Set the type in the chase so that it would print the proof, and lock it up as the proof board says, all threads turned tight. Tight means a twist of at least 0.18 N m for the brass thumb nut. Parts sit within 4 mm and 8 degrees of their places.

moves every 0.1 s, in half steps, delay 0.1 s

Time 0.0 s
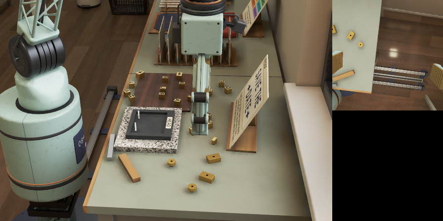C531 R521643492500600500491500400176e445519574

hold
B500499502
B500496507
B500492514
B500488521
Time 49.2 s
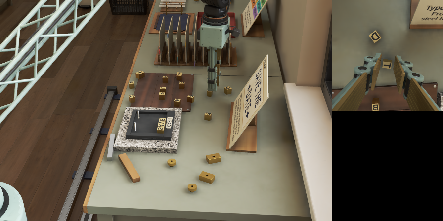C531 R542718665500600500470500405029e471578590

R500512500
R500506500
hold
R500500500500500500483
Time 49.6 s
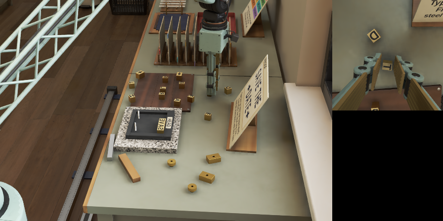C531 R542721665500600500469500405029e471578590

hold
hold
hold
hold
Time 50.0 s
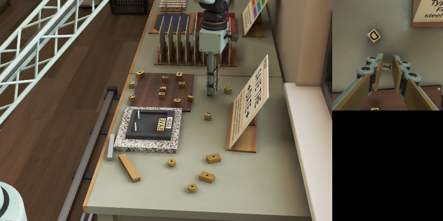C531 R542721665500600500469500405020e471578590

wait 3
R500478498500498500500
R495458495500496500500
R483456480500482500500
R469472464500464500500
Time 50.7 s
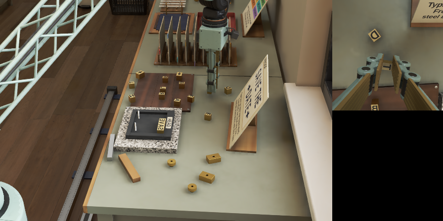C531 R542715664500600500472500404020e469573588

R450482444498444500500
R434484428498428502500
R427488421498422502500
R426488419496422503500
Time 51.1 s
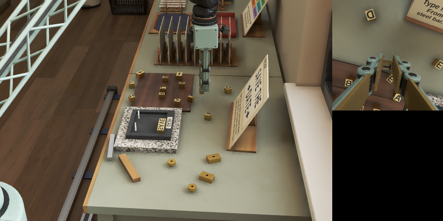C531 R530712651502600502518501402020e461557579

R429488421494422503500
R429490421494420503500
R427488421495420505500
R427488421494420503500
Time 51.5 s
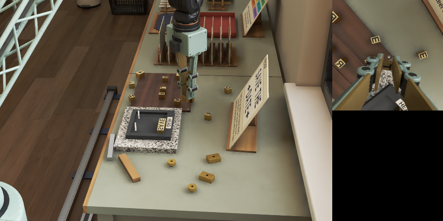C531 R512709632502600502576500435020e451543568

R431490423494424503500
R433490426496428503500
R448492443497442505500
R465494462497460505500
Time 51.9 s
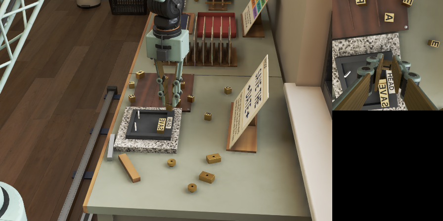C531 R499707617502600502597499478020e443533559

R483498480495480505500
R495500493496494503500
hold
hold
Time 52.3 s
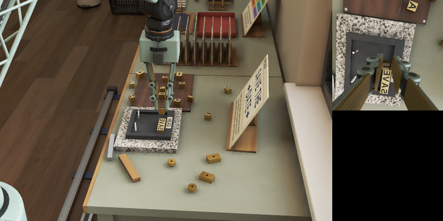C531 R496706613500600500600500491020e442532558

R500512502
R500526502
R502530502
R500524500
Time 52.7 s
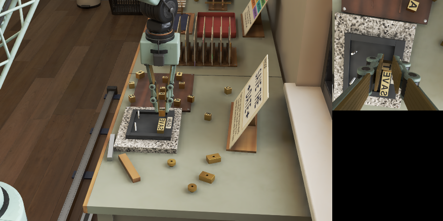C531 R496711614500600500600500491020e444535561

R500518498
R502512498
R503506495
R505504493
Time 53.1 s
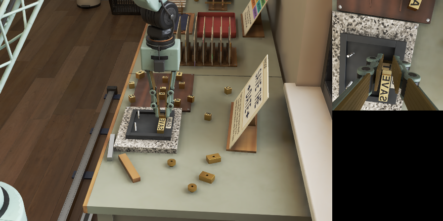C531 R497714613500600500600500491020e446536562

hold
hold
hold
R502500498500500500510
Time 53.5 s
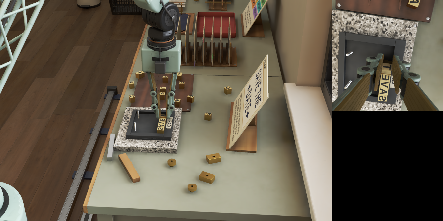C531 R497714613500600500600500491020e446536561

R502500498500500500509
hold
hold
hold
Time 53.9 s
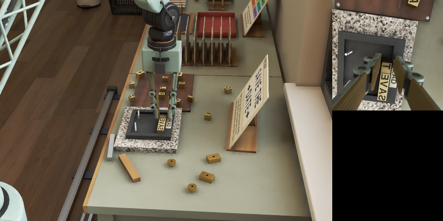C531 R497714612500600500600500491029e447536561

hold
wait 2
R500480502
R497462506500502500500
R487464522500516500500
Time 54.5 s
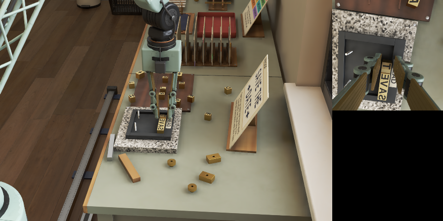C531 R497710613500600500599500490029e444534560

R476484544500530500500
R463496570498546500500
R455500587500558500500
R450506594500562500500
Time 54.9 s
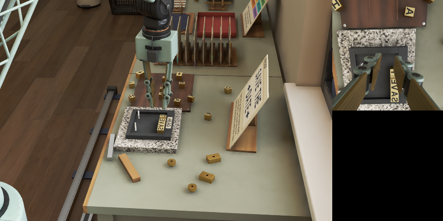C531 R490708627500600499591499458029e439535566

R450504594502564500500
R449504598502566502500
R448504596502564502500
R455504585504558501500
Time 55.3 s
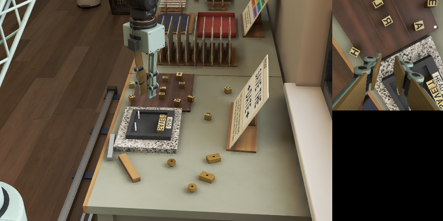C531 R480708645501600498565498424029e433540579

R466502561504542501500
R481500537504524501500
R492502517504510501500
hold
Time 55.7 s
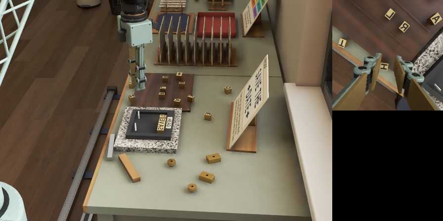C531 R473709657501600499542499409029e430543584

R502500498
hold
R498504498
R489514495500500500500
